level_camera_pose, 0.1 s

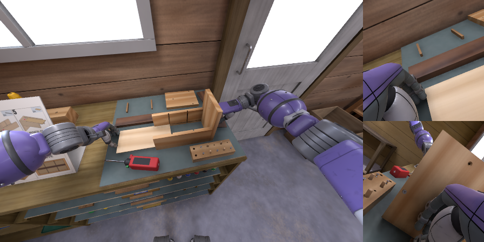R 163 448 378, -42 91 -8, -89 -42 -17, 6, tips 15 36 125, 24 57 125, 6 56 125, -10 40 66. L -297 469 299, 21 98 6, 28 0 -96, 49, tips 13 -16 124, 20 -80 125, 4 -80 125, -12 -80 122. Base. Head 0 49. Camera 500, 0 75 66, 100 0 0
R541612345458591492411458483006t500500500i500500500m500500500r500500500 L426617325521598506528500404049t500500500i500500500m500500500r500500500 B500500500 E500500

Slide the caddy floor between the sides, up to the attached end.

R540612345459591492411458483007m500502500 L431617326521598506527500404051t504502500i502501500 E499499
